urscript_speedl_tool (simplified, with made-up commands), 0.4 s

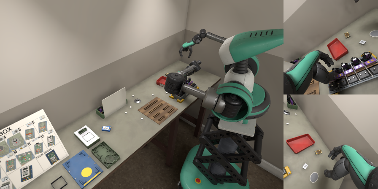R 359 761 1478, 0 100 0, -95 1 32, 44, tips 15 17 125, 24 76 125, 6 76 126, -10 41 66, -22 39 59. L 290 857 1223, 5 100 4, 77 -1 -64, 25, tips 15 -26 124, 23 -67 125, 6 -67 125, -10 -40 65, -22 -39 58. Base. Camera 964, 0 62 78, 100 0 0

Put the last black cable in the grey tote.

right: speedl(in_tool([0.000, 0.000, 0.000, 0.00, 0.00, 0.00]), a=5)
right: rq_move(140)
right: set_thumb([0.000, 0.000, 0.000])
right: set_index([0.000, 0.000, 0.000])
right: set_middle([0.000, 0.000, 0.000])
right: set_ring([0.000, 0.000, 0.000])
right: set_little([0.000, 0.000, 0.000])
left: speedl(in_tool([0.004, 0.003, -0.070, 0.00, 0.00, 0.00]), a=5)
left: rq_move(187)
left: set_thumb([0.000, 0.000, 0.000])
left: set_index([0.000, 0.000, 0.000])
left: set_middle([0.000, 0.000, 0.000])
left: set_ring([0.000, 0.000, 0.000])
left: set_little([0.002, 0.000, 0.001])
set_base([0.000, 0.000, 0.000])
